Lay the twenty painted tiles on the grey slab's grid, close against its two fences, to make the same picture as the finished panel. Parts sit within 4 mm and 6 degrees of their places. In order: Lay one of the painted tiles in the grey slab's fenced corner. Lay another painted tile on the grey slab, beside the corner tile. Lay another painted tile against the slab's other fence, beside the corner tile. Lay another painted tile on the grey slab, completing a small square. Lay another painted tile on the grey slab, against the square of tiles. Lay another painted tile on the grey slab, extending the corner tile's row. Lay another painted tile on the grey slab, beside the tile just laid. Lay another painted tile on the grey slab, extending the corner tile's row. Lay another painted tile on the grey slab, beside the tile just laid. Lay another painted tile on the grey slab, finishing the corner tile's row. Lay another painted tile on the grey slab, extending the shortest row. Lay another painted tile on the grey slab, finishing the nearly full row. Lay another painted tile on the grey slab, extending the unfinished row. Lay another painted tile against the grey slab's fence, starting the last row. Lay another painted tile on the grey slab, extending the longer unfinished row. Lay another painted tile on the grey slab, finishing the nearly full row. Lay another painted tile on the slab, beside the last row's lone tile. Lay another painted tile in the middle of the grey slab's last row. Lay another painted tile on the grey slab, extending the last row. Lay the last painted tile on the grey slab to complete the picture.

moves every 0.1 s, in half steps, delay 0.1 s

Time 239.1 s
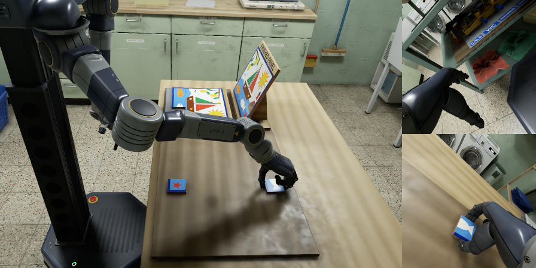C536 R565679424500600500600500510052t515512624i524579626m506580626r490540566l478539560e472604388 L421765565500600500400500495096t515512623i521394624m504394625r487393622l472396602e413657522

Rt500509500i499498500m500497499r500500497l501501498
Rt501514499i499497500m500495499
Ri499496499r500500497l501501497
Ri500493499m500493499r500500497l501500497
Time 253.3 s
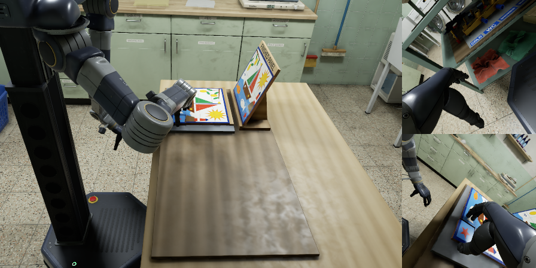C536 R487674506499598519495481598064t515507625i524586625m506586625r490541564l478539558e477612397 L421765566500600500400500495096t515512623i521394624m504394625r487393622l472396602e413657522

Rr500500502l501500501
Rr500499501
Rr500499501
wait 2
R498500502
Rt500502500
hold
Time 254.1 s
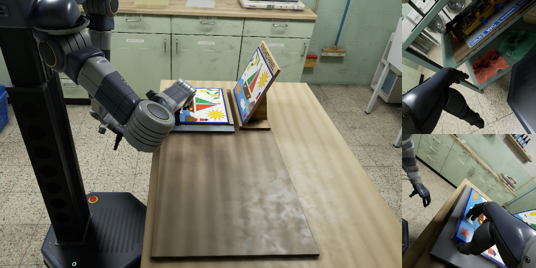C536 R487674506499598519495481598064t515507625i524586625m506586625r490540566l479539559e477612397 L421765566500600500400500495096t515512623i521394624m504394625r487393622l472396602e413657522

hold
R498498494
R499492488500502498500t501503499
R497474488498506498500t500501500e505468488
R497456488492512499500t500495500i500504500m500504500e513454491
R498460476486528501500t500489500i500510500m500510500e495476482
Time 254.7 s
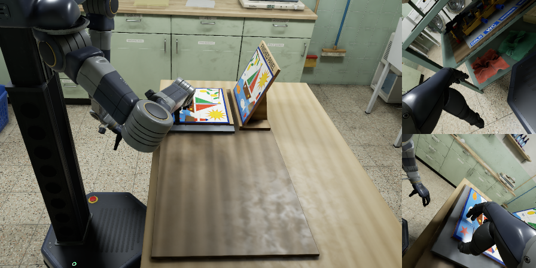C536 R487670504500598518498482598062t515509624i524586625m506586625r490540566l479539559e478606395 L421765566500600500400500495096t515512623i521394624m504394625r487393622l472396602e413657522

R500466462484546503500t500490500e476498472
R503448450484562505500e470502468
R506426444484572505500e478496473
R505424446488568503500e487490483
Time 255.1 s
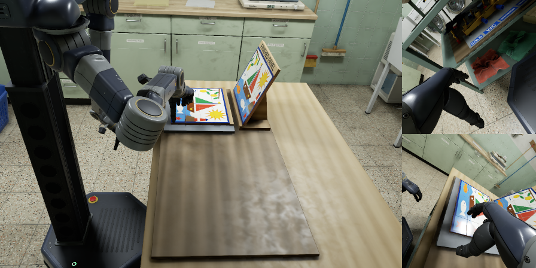C536 R488660495502600506534494594082t515498624i524595625m506596625r490540566l479539559e472606389 L421765566500600500400500495096t515512623i521394624m504394625r487393622l472396602e413657522

R505434454492558503500e497482492
R502456468494540504500
R499474482496522502500
R499488492498510500500
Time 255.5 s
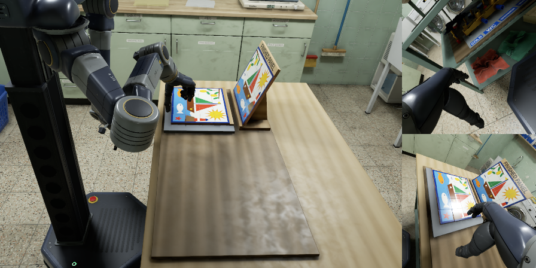C536 R489647485501600500567500574083t515498624i524596625m506596625r490540566l479539559e471603387 L421765566500600500400500495096t515512623i521394624m504394625r487393622l472396602e413657522

R498494498500504500500
hold
hold
hold
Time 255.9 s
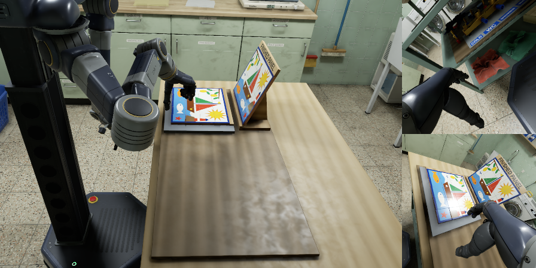C536 R489646485501600500568500573083t515498624i524596625m506596625r490540566l479539559e471603387 L421765566500600500400500495096t515512623i521394624m504394625r487393622l472396602e413657522

hold
hold
hold
hold
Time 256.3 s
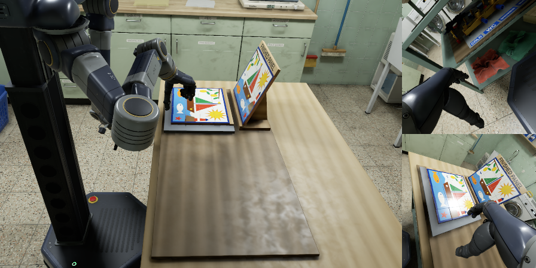C536 R489646485501600500568500573083t515498624i524596625m506596625r490540566l479539559e471603387 L421765566500600500400500495096t515512623i521394624m504394625r487393622l472396602e413657522

hold
hold
hold
hold
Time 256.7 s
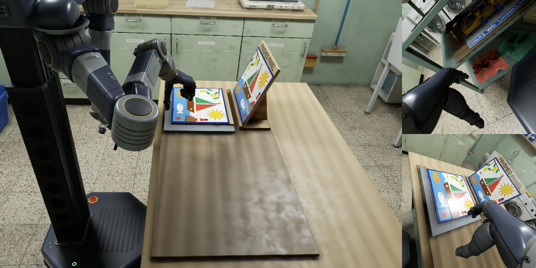C536 R489646485501600500568500573083t515498624i524596625m506596625r490540566l479539559e471603387 L421765566500600500400500495096t515512623i521394624m504394625r487393622l472396602e413657522

done
